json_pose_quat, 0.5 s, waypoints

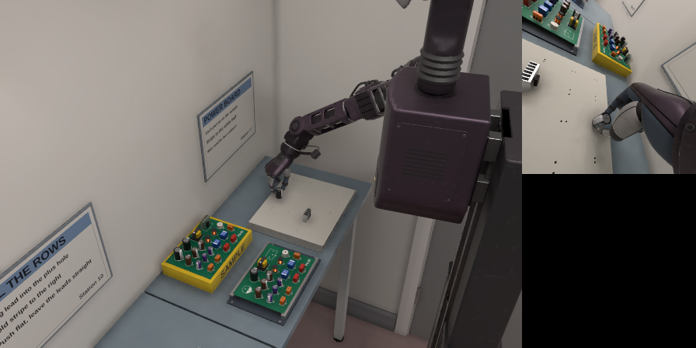R 442 -371 851, 0 0 -100, 61 79 0, 9, tips 13 24 104, 13 53 105, 6 37 54, -8 34 49, -18 33 44. Base. Camera 63 790 1792, 29 -76 -59, -94 -33 -3
{"arm": {"position": [0.442, -0.371, 0.851], "rotation": [0.002, -0.324, -0.946, 0.001], "gripper": 0.009, "thumb": [0.013, 0.024, 0.104], "index": [0.013, 0.053, 0.105], "middle": [0.006, 0.037, 0.054], "ring": [-0.008, 0.034, 0.049], "little": [-0.018, 0.033, 0.044]}, "base": [0.000, 0.000, 0.000]}

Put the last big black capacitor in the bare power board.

{"arm": {"position": [0.438, -0.335, 0.896], "gripper": 0.000, "thumb": [0.014, 0.034, 0.102], "index": [0.015, 0.044, 0.102], "middle": [0.006, 0.038, 0.053], "ring": [-0.008, 0.035, 0.047], "little": [-0.018, 0.034, 0.043]}}
